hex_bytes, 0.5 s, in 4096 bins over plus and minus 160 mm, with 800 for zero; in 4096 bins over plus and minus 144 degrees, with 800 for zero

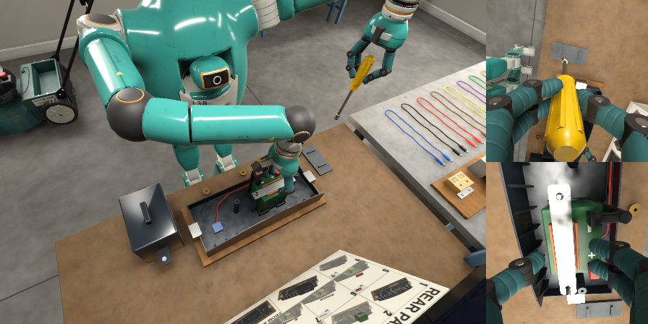R 124 578 326, 0 100 2, -44 -2 90, 43, tips 0 -31 145, 12 29 147, -12 30 147. L 331 378 535, 0 100 0, 61 0 -79, 13, tips 0 16 145, 12 -12 145, -12 -16 146. Base. Camera 742, 5 83 55, 100 -6 0

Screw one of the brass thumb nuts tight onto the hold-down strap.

89CC6E6D87FF7FAA07BA38007F78078008018078008117FA800800800800800800FFF800800800800800800800800800800800800
